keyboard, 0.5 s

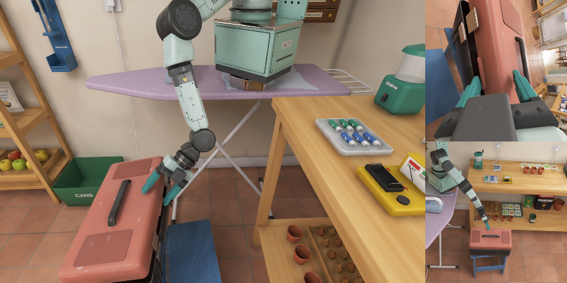R -173 527 446, -63 63 -45, -69 -72 -4, 70. Camera 1224, 0 59 81, 100 0 0

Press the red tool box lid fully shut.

> d12 f38 w1 k1 j10 x1
